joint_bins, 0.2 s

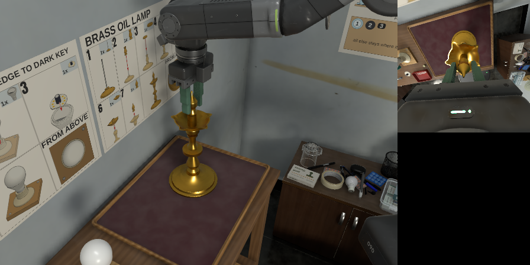R joints 29 43 57 0 80 -166, 556 -349 262, 0 0 -100, -68 -73 0, 36. Torso joints 415. Camera 615 351 693, -9 -80 -59, -99 11 0

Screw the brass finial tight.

128 128 128 128 128 127 0 128
